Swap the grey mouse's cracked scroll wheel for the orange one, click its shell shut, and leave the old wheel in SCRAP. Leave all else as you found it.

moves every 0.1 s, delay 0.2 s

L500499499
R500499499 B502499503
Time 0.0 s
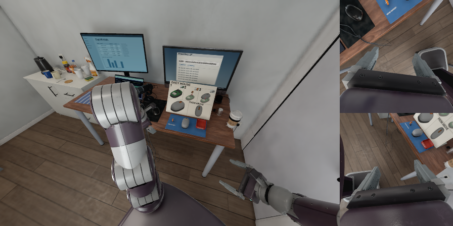C543 R561636300458563566558463573094e561542236 L465638369522591535552519417094e468541298

B506495512
B512490525
B519485537
B525481548
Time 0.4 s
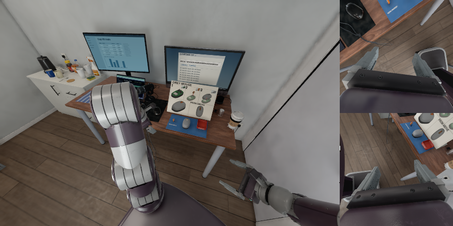C543 R561636300458563566558463572094e561542236 L465638369522591535552519417094e469541299

B529477557
B533474565
B537472572
B540471575
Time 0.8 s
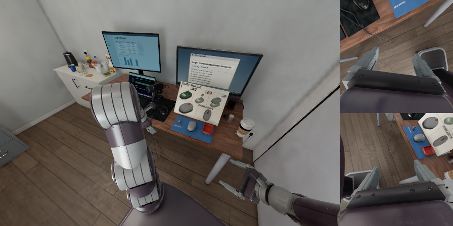C543 R561636300458563566558463573094e558542234 L465638369522591535552519417094e468540299

B540471576
R501500501 B540471577
B539471575
B537473571
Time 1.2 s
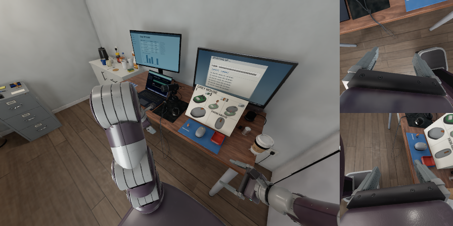C543 R561636300458563566558463573094e557542234 L464638369522591535552519417094e467541299

B533476564
B528478555
L498500500 B523481545
B518486535
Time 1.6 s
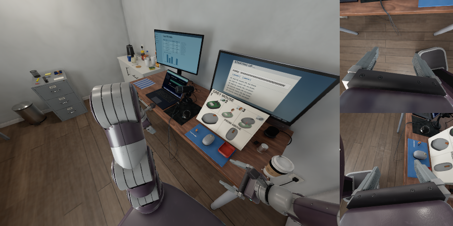C543 R561636300458563566558463573094e558542234 L464638368522591535552519417094e467541299

B512491523
B505496511
hold
hold
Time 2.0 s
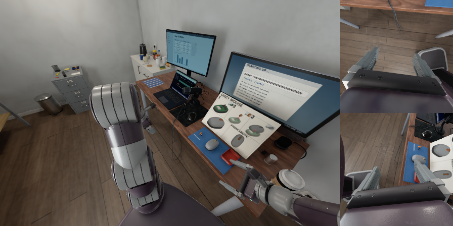C543 R560637299458563565558463573094e560542236 L464638368521591535552519417094e467541298

hold
hold
R504502505499501501460 L507501500500500499500
R507505511498502501460 L514503499500500498500
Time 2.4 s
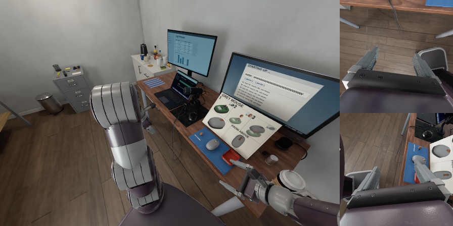C543 R561636300458563566558463573094e561542236 L465638369522591535552519417094e469541299

R511510519497503502463 L525506498501500497500
R516515527495504503500 L536510498501500495500
R521519535494506504500 L545513498501500493500
R523521541494507504500 L551513498502501492500
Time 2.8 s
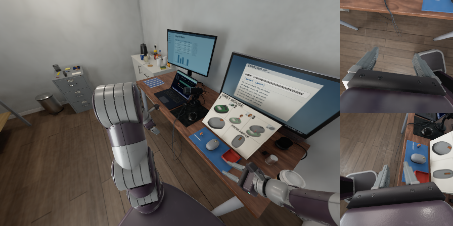C543 R564640306459564564561467572040e565543241 L473641369525590536553518417094e470541299

R524521543493508504500 L553514497502501492500
R524520542493508504500 L553514497502500492500
R524521542493508504500 L553514497502500492500
R524521543494508505500 L553513497502501491500
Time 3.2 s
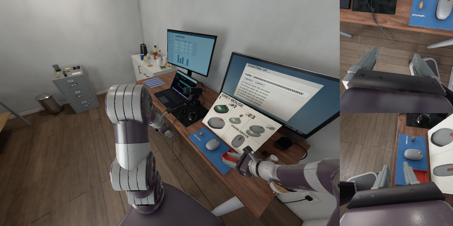C543 R575650326460569561571481568039e577552261 L497648368535586538555514418094e475544303

R524521542494508504500 L553512497502501491500
R524521542494508504500 L554512496502501491500
R521518538495507504500 L554512496502501491500e519519507
R518515533495506503500e507515513 L554511497502501491500e520521507
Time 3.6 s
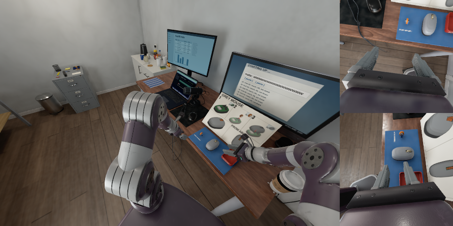C543 R585659344461572557579493562039e584564276 L520654368545580540556510418094e482552305

R513511524497505502500e503510510 L553512497502501491500e519526503
R509507516498503501500e503507508 L553513497502500491500e519529502
R505503507e503504506 L552513496502500491500e521530503
Re502501503 L551514496502501492500e521530504
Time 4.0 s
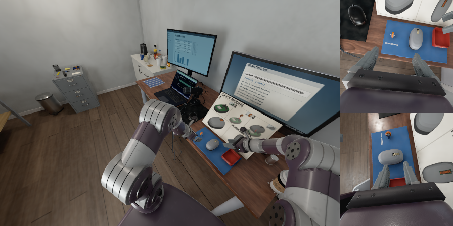C543 R591664355462574555582500557039e586571282 L540659367553574541556506417094e488559307

R500499500e502500501 L545513497501501493500e520528504
Re500500501 L538510498501500493500e517524503
L527507498501500495500
L516504498501501497500
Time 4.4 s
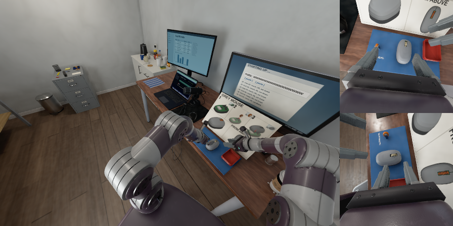C543 R592665356463575555583500556039e587573284 L561665367560568542556501417094e497572308

L507501499
L502499499501500499500
hold
hold
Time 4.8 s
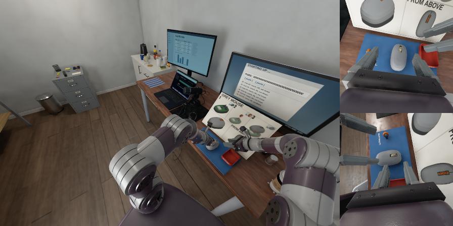C543 R592665356463575555583500556039e587573284 L568667367563565543556500417094e501577309

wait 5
R499498499
L499498499
hold
R499499499 L499499500
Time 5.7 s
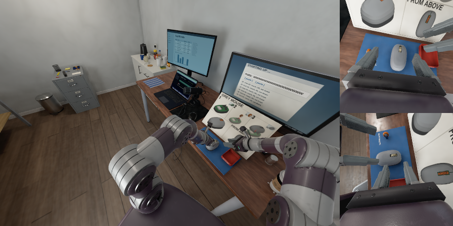C543 R592665356463575555583500556039e587572284 L568667367563565543556500417094e501577308

hold
L500500499500500499486
L503503499
L507507499500500500500
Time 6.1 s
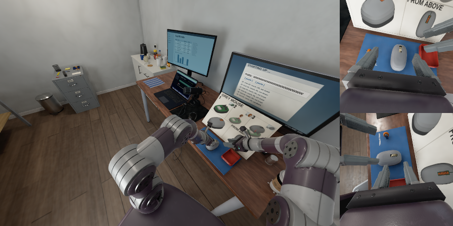C543 R592665356463575555583500556039e587572284 L568667367563565543556500417094e501577309

R498501504 L513513499
R497503510 L517518499
R495506517 L513521499
R493508522500501500500 L507520499
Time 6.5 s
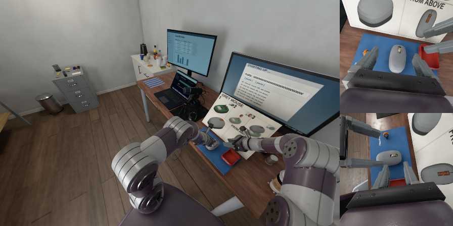C543 R591665358463575555583500556039e587574286 L572672367563565543556500417081e505582310

R490509522 L503517499
R489508519 L500515499
R490506514501500500500 L499510499
R493503509 L499504499
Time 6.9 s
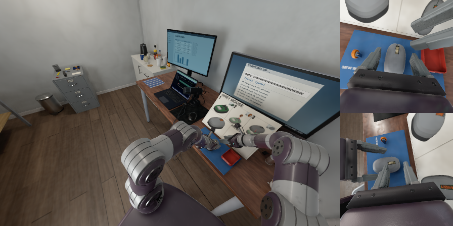C543 R589668365463575555583500556039e585579289 L575679367563565543556500417080e507588311

R496501505 L499501499
hold
hold
L500499499
